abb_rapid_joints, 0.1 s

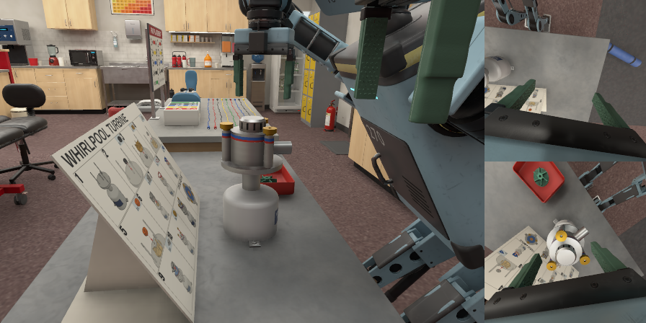R joints 153 11 -89 99 122 -91 20, 390 21 304, 0 1 -100, -93 36 1, 95. L joints 60 121 1 122 131 -100 28, 295 418 347, 0 0 -100, 0 100 0, 110. Torso joints 345. Base. Camera 408 682 375, 3 -95 -32, -100 -4 1
T_ROB_R: MoveAbsJ [152.5,11.2,-89.3,99.5,121.5,-91.0,19.8], vmax, fine, tool0;
T_ROB_R: g_MoveTo 94.9;
T_ROB_L: MoveAbsJ [59.7,120.7,1.2,121.8,130.6,-100.3,28.0], vmax, fine, tool0;
T_ROB_L: g_MoveTo 110.0;
Set_torso [345.2];
Set_base [0.0,0.0,0.0];

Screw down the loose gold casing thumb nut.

T_ROB_R: MoveAbsJ [153.9,20.0,-90.6,103.8,122.7,-92.8,33.9], vmax, fine, tool0;
T_ROB_R: g_MoveTo 110.0;
T_ROB_L: MoveAbsJ [59.6,120.7,1.2,121.8,130.6,-100.3,28.0], vmax, fine, tool0;
Set_base [-0.1,0.1,0.0];
